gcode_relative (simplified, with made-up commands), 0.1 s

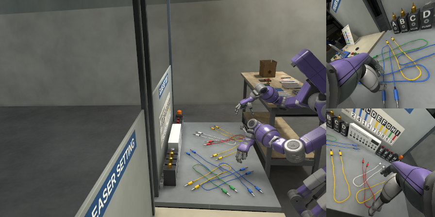R 460 -351 225, 0 0 -100, 99 -17 0, 96, tips 15 -12 123, 23 106 124, 6 106 125, -10 40 66. L 551 111 96, 4 -3 -100, -60 -80 0, 26, tips 15 -26 124, 24 -67 125, 6 -67 125, -10 -41 66. Base. Camera 810 1502 899, 14 -94 -32, -99 -13 -5

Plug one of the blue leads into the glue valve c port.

T2 G91 G1 X0.0 Y0.0 Z0.0 A0.0 B0.0 C0.0 S25.7
M100 (base) 27.2 -6.2 -0.8
